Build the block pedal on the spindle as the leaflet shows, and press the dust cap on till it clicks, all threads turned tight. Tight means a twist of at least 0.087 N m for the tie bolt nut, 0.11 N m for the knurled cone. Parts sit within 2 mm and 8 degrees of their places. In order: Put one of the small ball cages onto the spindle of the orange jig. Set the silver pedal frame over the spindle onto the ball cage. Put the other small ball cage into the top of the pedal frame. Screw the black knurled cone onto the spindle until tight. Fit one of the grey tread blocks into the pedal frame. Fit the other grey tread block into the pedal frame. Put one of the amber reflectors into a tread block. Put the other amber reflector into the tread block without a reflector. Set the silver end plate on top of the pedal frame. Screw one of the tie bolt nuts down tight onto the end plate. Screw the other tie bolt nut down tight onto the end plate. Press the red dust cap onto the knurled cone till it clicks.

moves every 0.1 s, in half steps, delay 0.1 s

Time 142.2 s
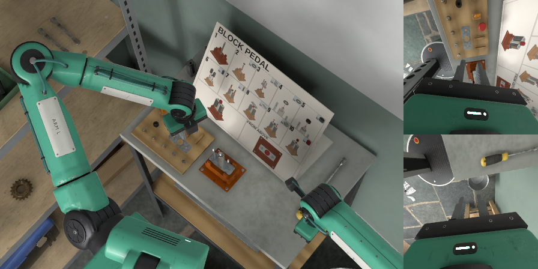C566 R534913366500600500565500576029e587841292 L451931443500600501587499549027e367840448

L428540550
L433536548
L440532541e444554485
L451526531
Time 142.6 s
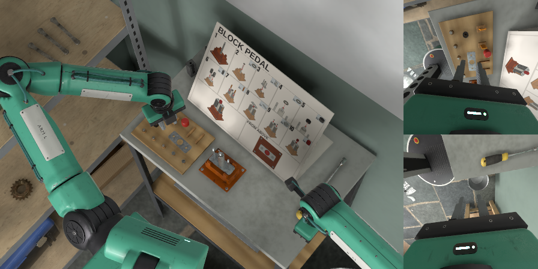C566 R534913366500600500565500576029e587841291 L436940455501600500587499549027e351852445

L462520524
L476512516
L485508510
L486508508500500500500
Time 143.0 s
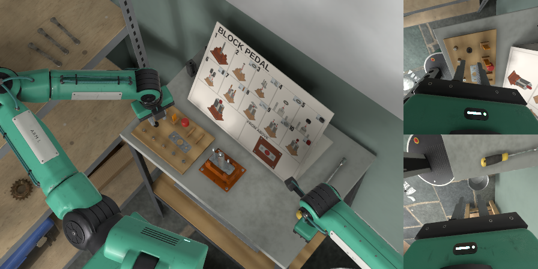C566 R534913366500600500565500576029e587841292 L429944460501600500587499549027e342860442

L486514508
L486526508
L488528504
L495520501
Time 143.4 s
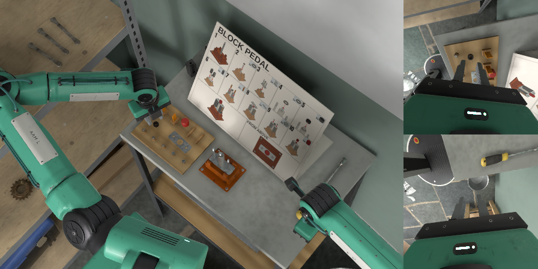C566 R534913366500600500565500576029e587841292 L426949462501600500587500549027e340863441

L498510499
L499504497
hold
hold
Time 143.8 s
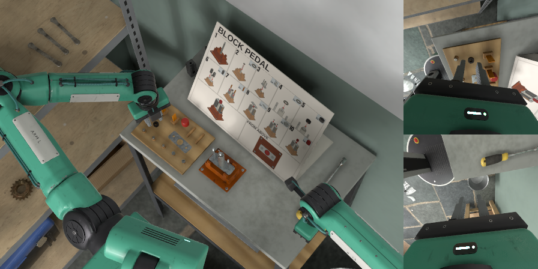C566 R534913366500600500565500576029e587841292 L426951462501600500587500549027e341864441

hold
hold
hold
L501496498
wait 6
L500508496
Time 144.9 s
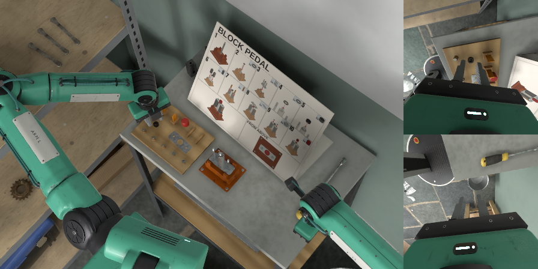C566 R534913366500600500565500576029e587841292 L426951462501600500587499549027e341864442

L500518496
L500522496
L499522497
L501516498
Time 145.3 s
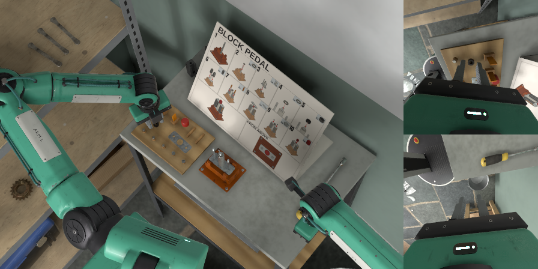C566 R534913366500600500565500576029e587841292 L426956462501600500587500549027e342863443

L499510497
L499504497
hold
hold
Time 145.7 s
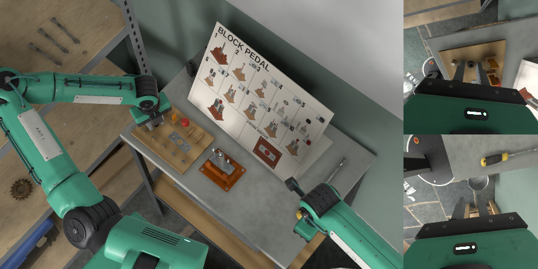C566 R534913366500600500565500576029e587841292 L426958462501600500587499549027e344863444

L499496497502500501473
hold
hold
hold
L499496497
